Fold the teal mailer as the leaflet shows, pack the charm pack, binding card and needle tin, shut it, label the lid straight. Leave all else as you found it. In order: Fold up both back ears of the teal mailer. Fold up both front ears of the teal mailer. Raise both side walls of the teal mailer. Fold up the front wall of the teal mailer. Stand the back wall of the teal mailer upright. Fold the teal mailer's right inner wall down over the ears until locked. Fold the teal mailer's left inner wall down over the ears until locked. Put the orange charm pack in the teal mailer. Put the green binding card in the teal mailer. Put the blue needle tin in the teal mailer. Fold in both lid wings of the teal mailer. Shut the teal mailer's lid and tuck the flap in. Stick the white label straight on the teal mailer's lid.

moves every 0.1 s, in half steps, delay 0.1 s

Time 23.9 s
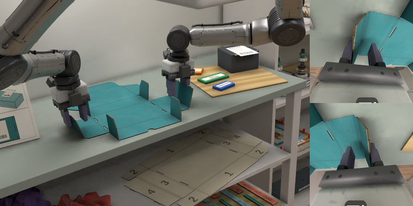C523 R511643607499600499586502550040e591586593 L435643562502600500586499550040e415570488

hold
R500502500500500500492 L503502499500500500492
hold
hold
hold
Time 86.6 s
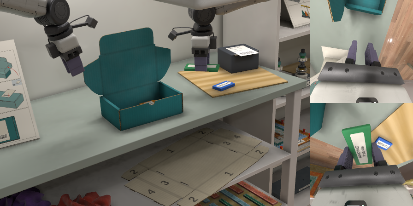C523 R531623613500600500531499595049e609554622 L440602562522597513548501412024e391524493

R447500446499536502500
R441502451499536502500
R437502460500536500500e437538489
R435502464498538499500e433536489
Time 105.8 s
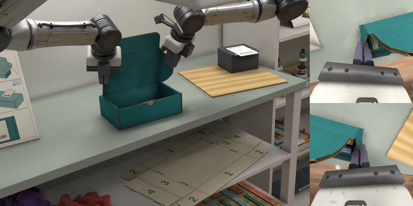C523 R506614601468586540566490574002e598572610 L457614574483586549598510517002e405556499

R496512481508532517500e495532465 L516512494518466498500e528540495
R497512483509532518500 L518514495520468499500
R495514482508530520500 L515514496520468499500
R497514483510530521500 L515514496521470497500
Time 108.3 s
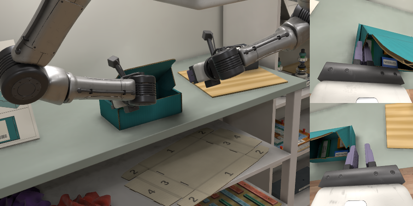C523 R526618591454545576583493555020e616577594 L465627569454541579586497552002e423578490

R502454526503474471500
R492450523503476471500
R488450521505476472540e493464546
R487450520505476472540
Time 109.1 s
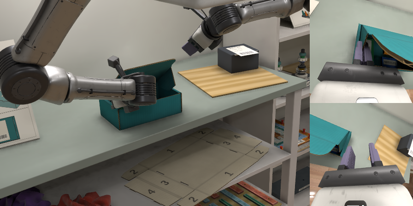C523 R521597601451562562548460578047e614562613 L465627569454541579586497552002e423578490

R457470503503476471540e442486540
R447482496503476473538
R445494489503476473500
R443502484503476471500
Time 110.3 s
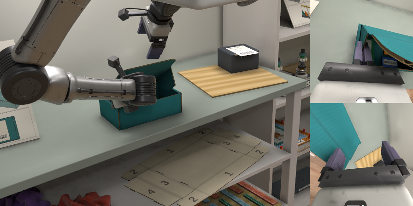C523 R487596592470584545470447579094e565559622 L465627569454541579586497552002e423578490

R467542473503482478500 L500500500500500500518
R482532481502488487500
hold
R500502500
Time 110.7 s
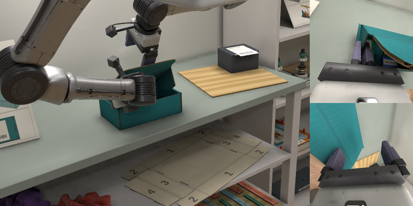C523 R483601589475587543457450575094e558560620 L465627569454541579586497552016e423578490

hold
hold
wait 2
L507484461
L508468423
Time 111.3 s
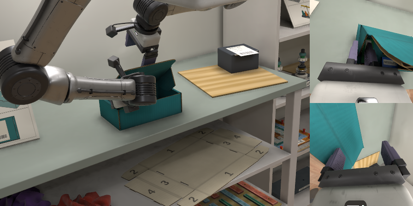C523 R483601589475587543457450575094e558561620 L465626569454541579586497552020e423578488

L479470416498502499500e461468440
L445480439494508498500e442446447
L437486472486518500500e437434460
L451488494479526498492e441432480
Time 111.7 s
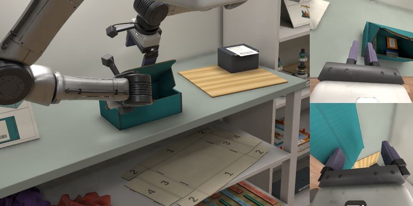C523 R483601589475587543457450575094e558560620 L459621554458544579588498548020e413568477

L464488514477530499500
L469486528477530499500
L477484535475530498500
L480484537475530498493
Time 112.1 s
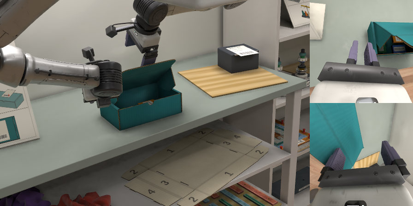C523 R483601589475587543457450575094e558561620 L451618558475558578596504528012e403555478

L482484538475530498495
L483484539475530498500e468440544
L488488540475530498497e473440554
L490490544475530498500e478440562
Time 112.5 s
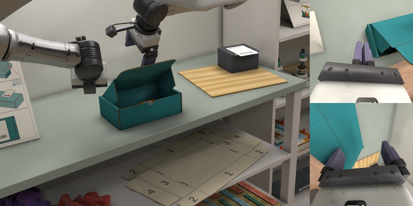C523 R483601589475587543457450575094e558561620 L447615566493572569600505505000e396543487

L497494544475530498500e485442569
L503496545475530498500e491442581
L512500544475530498500e499440591
L515504542475530498500e510440600
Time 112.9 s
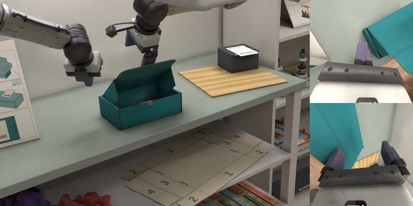C523 R483601589475587543457450575094e558561620 L447613576508583555598503482000e394531503

L518506541475528498500e519442602
R503502499 L520506542475528498500e526450597
R503508495 L524508540475530498500e532460589
R507516490 L525508538475530498500e535478577
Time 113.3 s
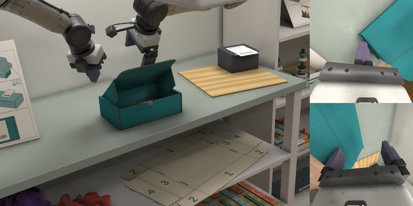C523 R483602589475587543457450575094e558561619 L451615585519591536592496461000e400520524

R509520487 L523508537475530498500e535500562
R509522487 L522508539475530498500e532518546
R508522488 L523508537475530498500e538530547
R507520490 L526508537475530498500
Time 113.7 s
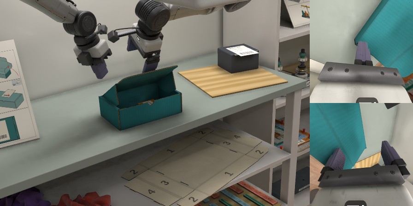C523 R484606586475587543457450575094e559563618 L456616593526595514581486443000e407523535

R507522490 L527510535475530498500
R507522490 L529514532475530498500
R504514493 L532520524475530498500
L535522519475530498500
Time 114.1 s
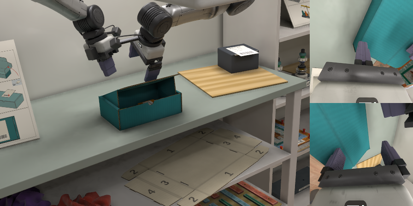C523 R486610584475587543457450575094e559565616 L461619600529595490567473431000e419530547

L537524510477530499500
L541528503478530497500
L544536498479528498500
L547540498481524499500
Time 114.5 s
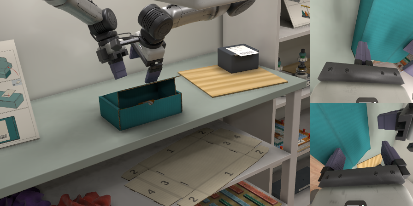C523 R486610584475587543457450575094e559565616 L470625602526591467550459424000e434539555

L530546498488514499500
L510546499
L498530499
hold
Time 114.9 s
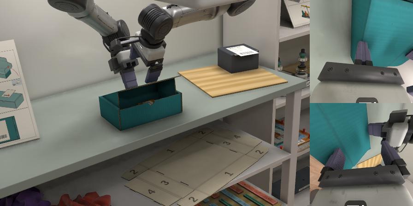C523 R485610584475587543457450575094e559565616 L475632602524588458542452423000e444545557

hold
hold
R514522476e498512492 L504516491e499500502
R525548452500498500500 L506516487
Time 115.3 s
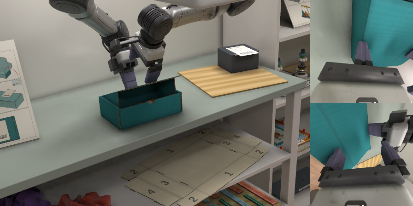C523 R486612583475586544457450575094e559566616 L475632602524588458542452423000e444545558

R530570445 L506516487
R527580453
R519574472 L505516489
R508562488
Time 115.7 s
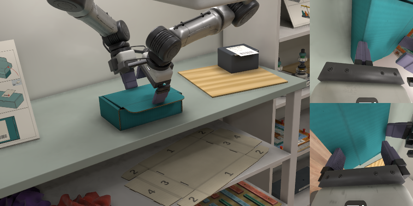C523 R491627574475586544457449575093e561574609 L475632602524588459542453423000e443544558

R499550504495500497500
R496542509493500496500
R497526508492500494500e497496505
R503516499492500494500e498494506
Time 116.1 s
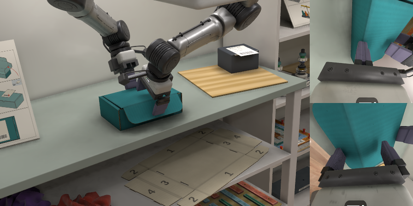C523 R489633576477589540455454577093e562574608 L475632602524588459542453423000e443544558

R509510489487500491500
R513506480481500489500
R517504475482500491500
R517504475490500493500
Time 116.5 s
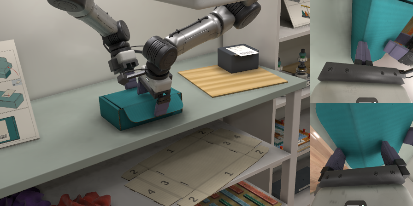C523 R491634573483594528453467582094e562574609 L475632602524588459543453423000e443544558

R512504482495500497500
hold
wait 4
R503502495
R504502493
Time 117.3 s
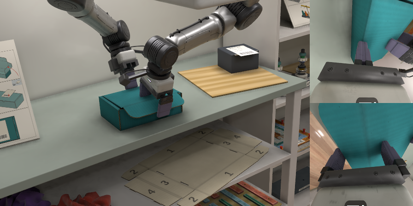C523 R493634571484595527452469582094e563574608 L475632602524588459543453423000e443544558

hold
hold
hold
R499502502497502498500
R494498508493502496500
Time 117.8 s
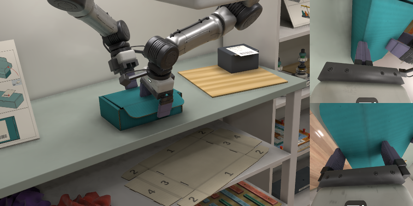C523 R493634571485595526452469582094e563574608 L475632602524588459543453423000e443544558

R493488514
R495478511
R492478516505500503500
R488484521508500506500
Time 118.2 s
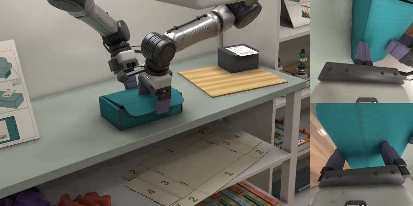C523 R492631573486596524452473583094e562573610 L475632602523588459543453423000e443544558

R487488527
R484488530502502501500
R481490535497502498500
R479496539492502494500
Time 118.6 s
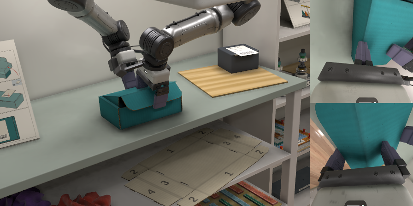C523 R490628576485596526452470583094e561571612 L475632603523589460543454422000e443544558

R480500540487502494500
R480506540484502492500e492480519
R479516542481502489500
R479524542479502491500
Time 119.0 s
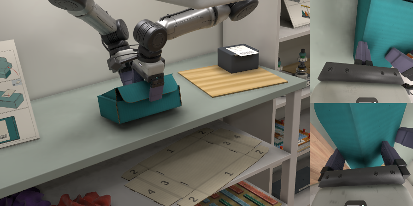C523 R487625581489598518451479584094e560567615 L473632605522590462544456422000e443544558

R504502491500500500500 L503502492500500500500
hold
hold
hold
